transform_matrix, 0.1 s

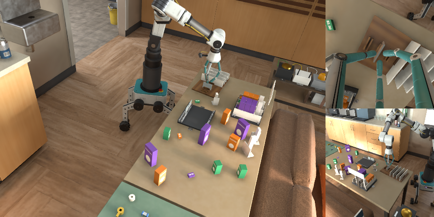R 399 -550 870, 0 0 -100, 45 89 0, 19, tips 0 -16 200, 14 8 199, -14 8 200. Base. Camera 144 -2013 1781, -1 78 -63, 99 8 8
matrix: -0.895 0.447 0.002 0.399 0.447 0.895 0.001 -0.550 -0.002 0.002 -1.000 0.870; gripper: 0.019; thumb: 0.000 -0.016 0.200; index: 0.014 0.008 0.199; middle: -0.014 0.008 0.200
base: 0.000 0.000 0.000

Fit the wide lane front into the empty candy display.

matrix: -0.894 0.448 0.001 0.399 0.448 0.894 0.001 -0.550 -0.001 0.002 -1.000 0.852; gripper: 0.018; thumb: 0.000 -0.015 0.200; index: 0.013 0.007 0.199; middle: -0.013 0.007 0.200
